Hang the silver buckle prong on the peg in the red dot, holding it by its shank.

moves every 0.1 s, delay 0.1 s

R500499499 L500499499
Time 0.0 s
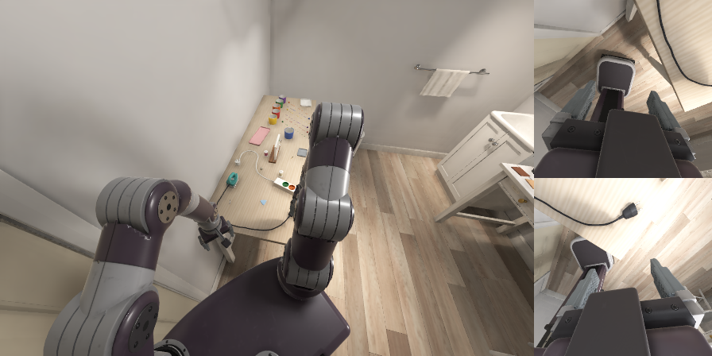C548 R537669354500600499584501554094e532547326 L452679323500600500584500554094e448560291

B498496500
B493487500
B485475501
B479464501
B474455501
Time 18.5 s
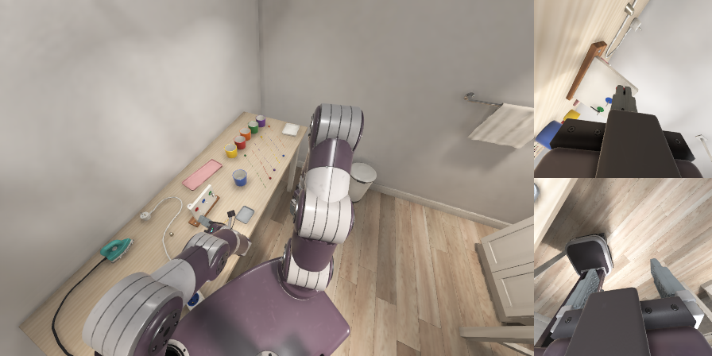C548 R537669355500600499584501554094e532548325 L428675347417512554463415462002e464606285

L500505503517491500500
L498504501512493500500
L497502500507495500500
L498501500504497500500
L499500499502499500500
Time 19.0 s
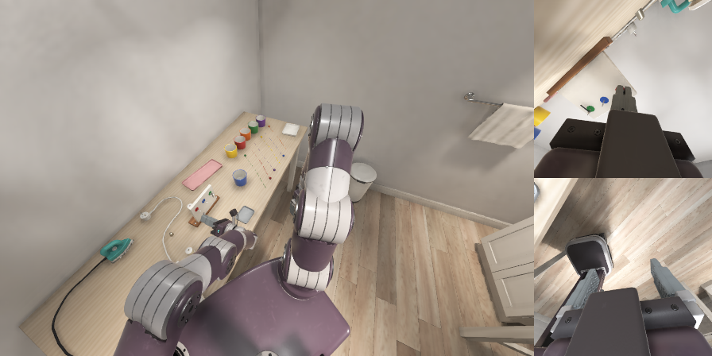C548 R537669354500600499584501554094e532548325 L428677349410501543470427438002e466620288

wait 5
L499499499
hold
hold
L497499500501498501500
L495499501501497502500
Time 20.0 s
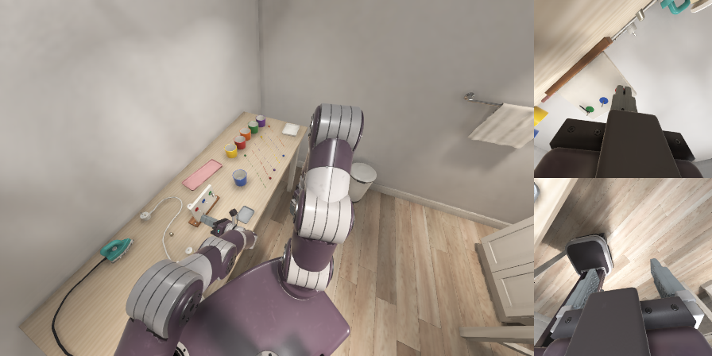C548 R537669354500600499584501554094e532548325 L428677349410500543470428437002e466621289

L493500503502496503500
L493499504502496504500
L495499503501497503500
L497499501501499502500
hold
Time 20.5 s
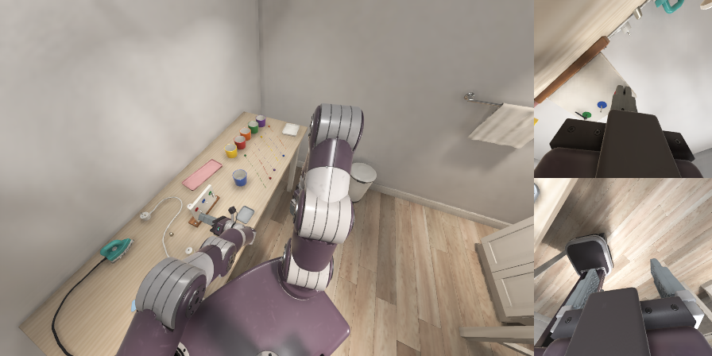C548 R537669354500600499584501554094e532548325 L425677351407494536479428434002e465626291

hold
hold
hold
L499499499500499500500
hold
L500499499
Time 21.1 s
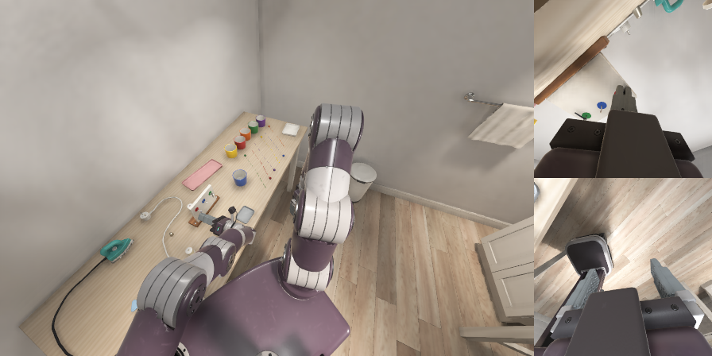C548 R537669354500600499584501554094e532548325 L424677351407493536480428433002e465627291

hold
hold
L499500499
L498500500
L498499500
L498499500
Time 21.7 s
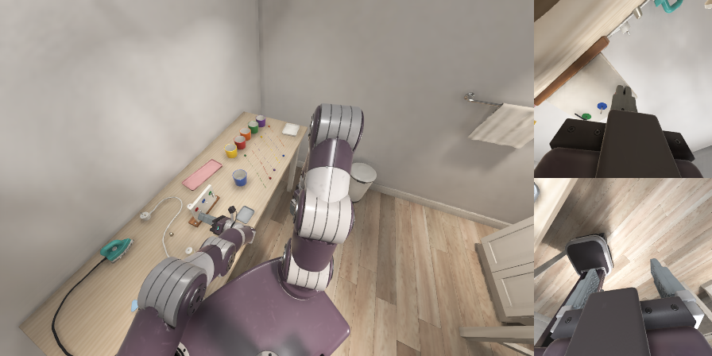C548 R537669354500600499584501554094e532548325 L424677352407493535480428433002e464627292

L497499500
L497499500
L496499500
L495499501
L494499501
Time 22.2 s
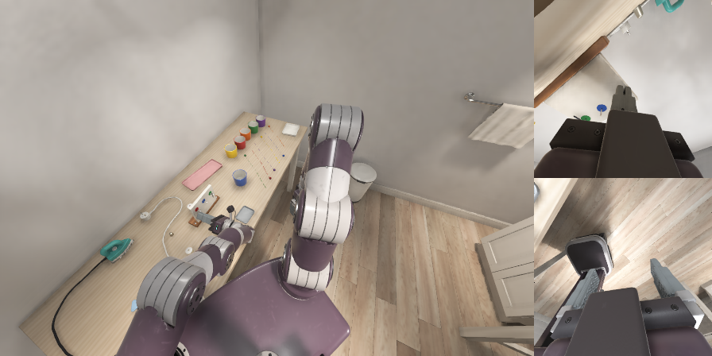C548 R537669354500600499584501554094e532548325 L422677352407493535480428433002e464627292

L495499501
L496499501
hold
L499499499
hold
hold
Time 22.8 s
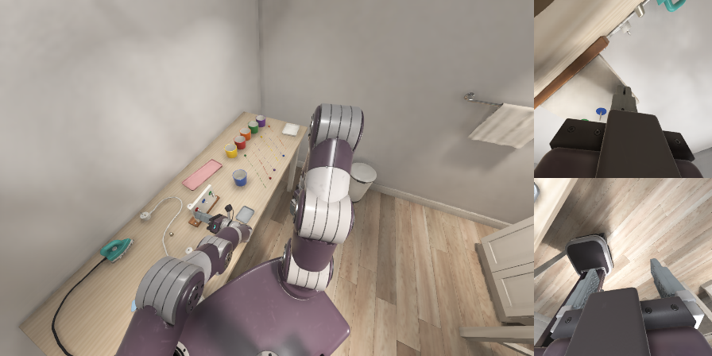C548 R537669354500600499584501554094e532548325 L420677353407493535480428433002e462627292

L500499499500500500510
hold
hold
hold
L499499499500500500521
hold
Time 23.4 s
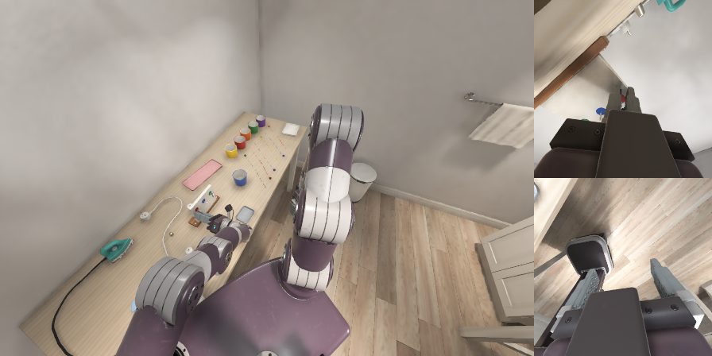C548 R537669354500600499584501554094e532548325 L420677353407493535480428433012e462627292

hold
hold
L502500498
L506500496500500499500
L512499493499500497504
